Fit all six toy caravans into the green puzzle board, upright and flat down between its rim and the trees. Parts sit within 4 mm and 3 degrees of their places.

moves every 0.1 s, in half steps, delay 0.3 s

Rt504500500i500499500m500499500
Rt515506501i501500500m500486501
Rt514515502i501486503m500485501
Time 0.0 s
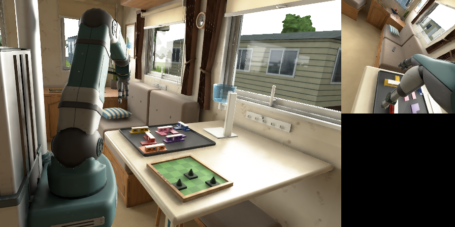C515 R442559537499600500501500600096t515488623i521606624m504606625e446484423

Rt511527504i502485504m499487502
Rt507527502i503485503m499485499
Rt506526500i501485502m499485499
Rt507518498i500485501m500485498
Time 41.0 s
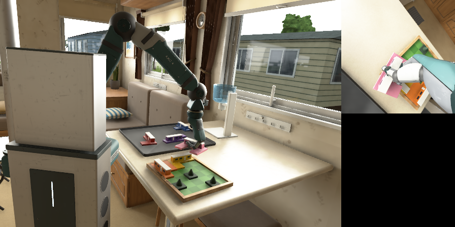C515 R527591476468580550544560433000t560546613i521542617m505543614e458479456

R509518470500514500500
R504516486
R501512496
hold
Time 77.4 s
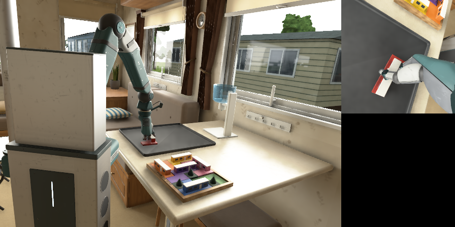C515 R475607531488580559516560422000t559536618i521541616m505540564e443479475

Rt495505500
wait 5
R500500500
R500494500
R500486500
R500470500
R502454499
R508444491500496500500
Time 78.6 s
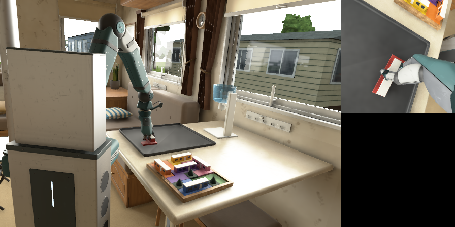C515 R475606531488580559516560422000t558538617i521542616m505540564e443479475

R515444480500492500500
R527454461500484500500
R542468444500476500500
R558484422500468500500
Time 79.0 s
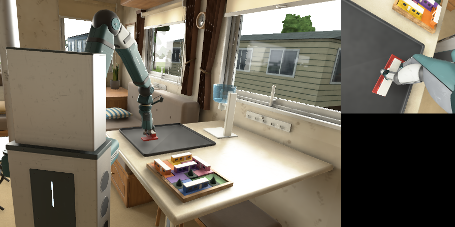C515 R475598530488580559516560422000t558539617i521542617m505540564e439476469

R570494405500462500500
R575498395500458500500
R576500393499456498500
R578502392499454498500
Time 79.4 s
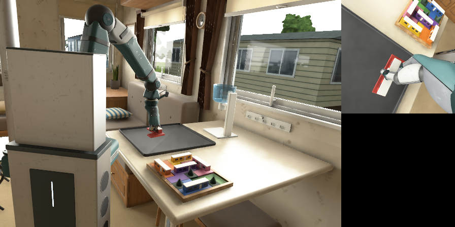C515 R484591519479580556529560426000t558539617i521542617m505540564e437475460

R580502391499452498500
R582502391499450498500
R582502391499448498500
R580502391500444500500
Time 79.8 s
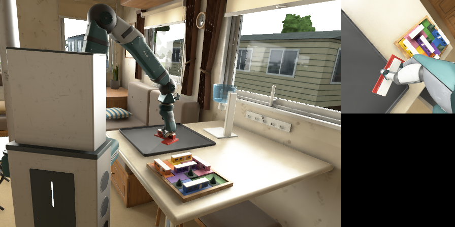C515 R499590497463580547551560438000t558539617i521542617m505540564e440475457

R579502394498440501500
R579502394500436500500
R577502395499434498500
R575502397499432498500
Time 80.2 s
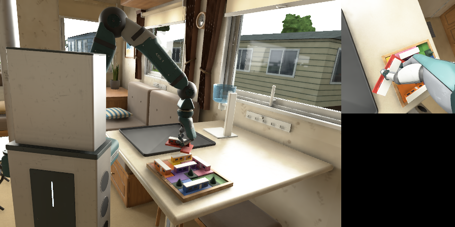C515 R515591475448580530570560461000t558539617i521542617m505540564e451477454

R571502403500432500500
R561504417500440500500
R549506433500452500500
R534512455500466500500
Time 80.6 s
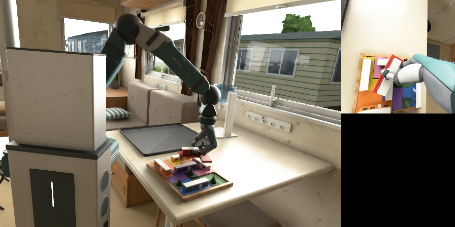C515 R531591452440580503580560496000t558539617i521542617m505540564e465483449

R520518472499480498500
R508516487499490498500
R501512497
R500506500
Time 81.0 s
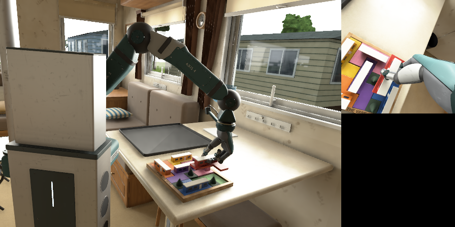C515 R542592437442580482576560524000t558539617i521542617m505540564e475489444

hold
hold
hold
hold
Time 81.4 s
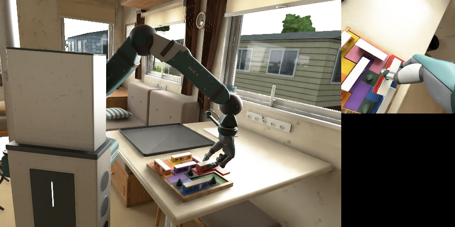C515 R543595435444580479575560527000t558539617i521542617m505540564e477490444

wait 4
R501500502
hold
hold
hold
R498502501500502500500
R496506499500504500500
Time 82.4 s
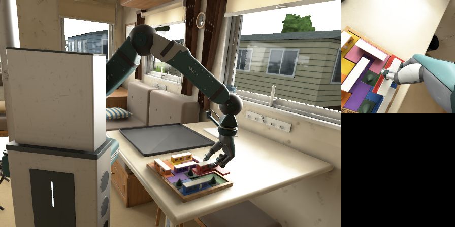C515 R543595435444580479575560527000t558539617i521542617m505540564e477490444

R496518499501506502500
R497528499501506502500
R499528498500504500500
R497522499
R498514501
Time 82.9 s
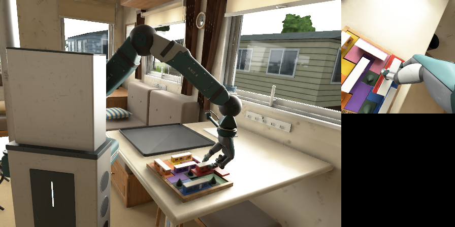C515 R543597435443580481576560525000t558539617i521542617m505540564e477490444

R500510500
R500508500
R500508500
R500508500
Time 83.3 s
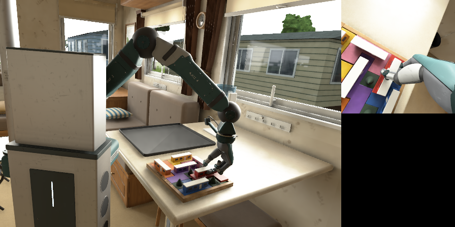C515 R542601435443580482576560524000t558539617i521542617m505540564e479492443

R500506500
R500506500
R499506503500502500500
hold
